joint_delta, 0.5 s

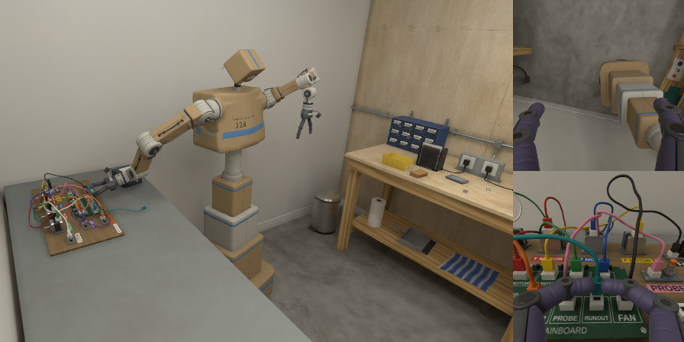R joints -34 63 -87 72 -28 -76 -27, -306 -731 54, -31 -92 -23, -95 31 0, 6, tips 0 -12 130, 0 11 130. L joints 130 40 -104 123 -83 32 -99, 313 262 295, 0 0 -100, 0 -100 0, 126, tips 0 75 146, 0 -74 147. Torso joints 633. Base. Camera 1184 -1415 814, -54 75 -38, 80 60 6

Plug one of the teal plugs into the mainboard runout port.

R506491497486504506494494t500515490i500475480 B500500500
